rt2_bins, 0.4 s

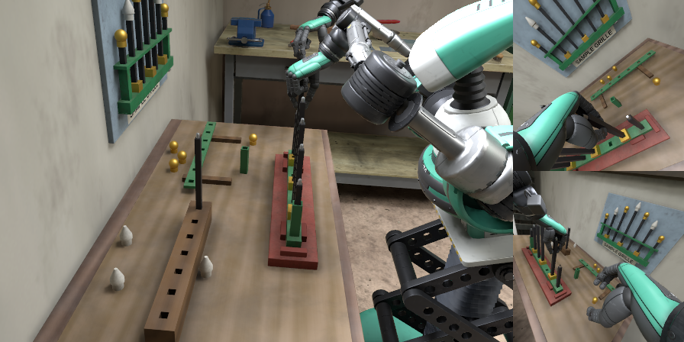R 426 -395 278, 2 42 -91, 84 49 24, 43, tips 15 18 124, 24 75 126, 6 76 125, -10 41 66, -21 39 60. L 454 -138 229, 0 2 -100, -100 -4 0, 2, tips 15 -33 124, 16 -56 126, 6 -45 63, -10 -42 56, -22 -41 51. Base. Camera 497 935 615, 5 -88 -48, -100 -8 5

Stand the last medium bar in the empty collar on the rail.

0 128 128 128 128 128 128 141 128 128 128 128 128 128 128 128 128 128 128 128 128 128 128 128 128 121 128 128 128 255 128 128 128 128 127 128 128 128 128 128 127 127 128 128 128 128 128 128
